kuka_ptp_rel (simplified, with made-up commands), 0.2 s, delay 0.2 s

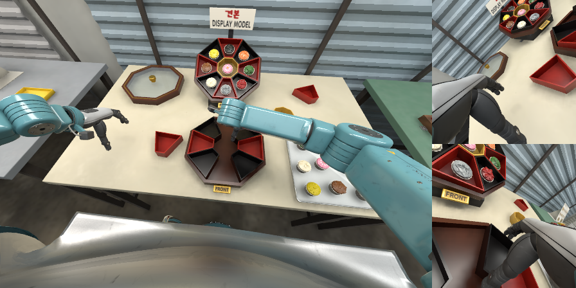R joints 68 11 -84 89 28 -107 117, 510 -64 43, 5 1 -100, 71 -70 3, 96, tips 16 -11 123, 21 105 124, 4 105 126. L joints 109 93 -122 127 51 -46 47, 407 390 102, 0 0 -100, -100 4 0, 96, tips 15 12 123, 21 -105 124, 4 -105 125. Torso joints 337. Base. Head 6 57. Camera 127 7 529, 54 6 -84, 11 -99 0

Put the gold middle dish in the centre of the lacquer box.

R: PTP_REL {A1 2.24, A2 0.77, A3 1.04, A4 2.10, A5 2.08, A6 -2.10, A7 -0.53}
L: PTP_REL {A1 0.10, A2 0.07, A3 0.12, A4 0.09, A5 0.17, A6 -0.16, A7 -0.13}
SET_torso({t1 -0.9})
